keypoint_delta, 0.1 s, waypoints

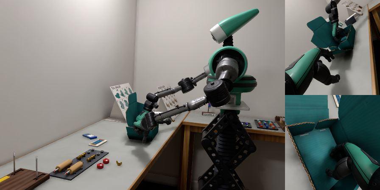R 36 468 1697, 27 96 13, -91 29 -28, 41, tips 15 18 124, 23 74 124, 6 75 125, -10 40 66, -21 39 60. L 19 425 1417, -12 91 39, 26 41 -88, 54, tips 15 -14 124, 23 -84 126, 6 -82 125, -10 -41 65, -22 -39 59. Base. Camera 1292, 1 14 99, 100 -5 0

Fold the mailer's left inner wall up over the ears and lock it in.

R502519500519490509497503503t500500500i503525501m500501500l500501499 L496497516511500499516502501t500501500i500500500m500500500r501501500l500501500 B500500500
